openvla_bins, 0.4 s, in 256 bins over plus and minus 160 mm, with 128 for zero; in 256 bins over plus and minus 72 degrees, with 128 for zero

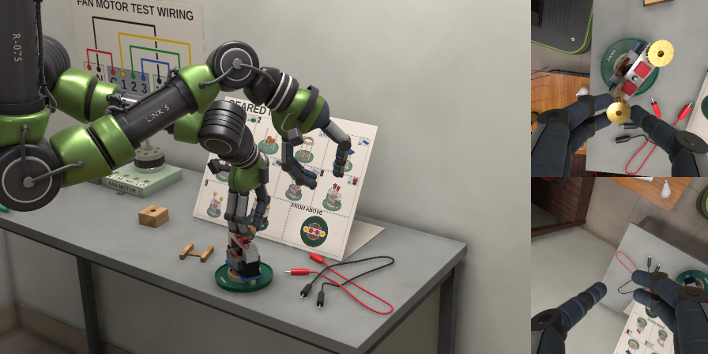R 94 -7 1387, 36 81 47, -93 28 22, 28, tips 0 -23 146, 12 22 146, -12 22 147. L -30 96 1624, 2 92 39, 56 -34 76, 17, tips 0 18 145, 12 -16 146, -12 -15 146. Base. Camera 855, -4 -92 -39

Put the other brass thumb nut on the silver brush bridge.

128 128 128 128 128 128 56 128 128 128 128 128 128 128 128 128 128 135 131 128 128 128 3 128 128 128 128 128 128 128 128 128 128 128 128
